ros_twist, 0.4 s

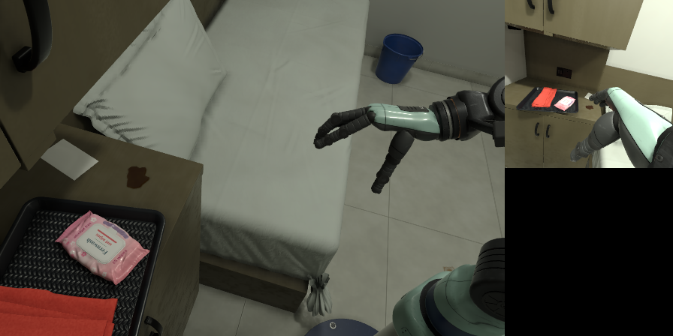R 281 257 1162, 0 58 -82, 78 52 36, 96, tips 15 -12 123, 21 106 124, 4 106 125, -13 107 122, -28 104 102. Camera 57 626 1591, 50 -40 -77, -50 -86 12

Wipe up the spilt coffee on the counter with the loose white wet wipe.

twist: {linear: {x: 0.000, y: 0.000, z: 0.000}, angular: {x: 0.00, y: 0.00, z: 0.00}}
gripper: {position: 0.082}
thumb: {thumb_x: 0.121, thumb_y: 0.106, thumb_z: -0.015}
index: {index_x: 0.005, index_y: 0.043, index_z: -0.023}
middle: {middle_x: 0.000, middle_y: 0.039, middle_z: -0.008}
ring: {ring_x: -0.001, ring_y: 0.021, ring_z: -0.007}
little: {little_x: -0.004, little_y: 0.005, little_z: -0.004}
